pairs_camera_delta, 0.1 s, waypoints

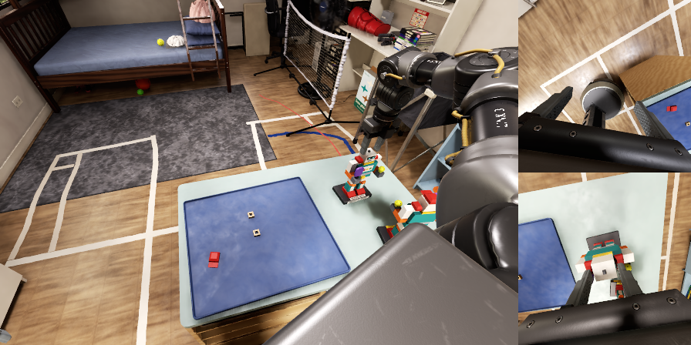R 383 -81 828, 0 70 72, 95 -23 22, 46. L -460 312 365, 1 69 72, 46 -64 61, 110. Base. Camera 778, 0 -70 -72

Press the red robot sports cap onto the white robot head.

R: position x=-20 y=-21 z=-36 rotation rx=-0.4 ry=+0.5 rz=+0.4 | L: position x=+0 y=-1 z=+0 | base forward=+0 left=+0 turn_left=+0.0
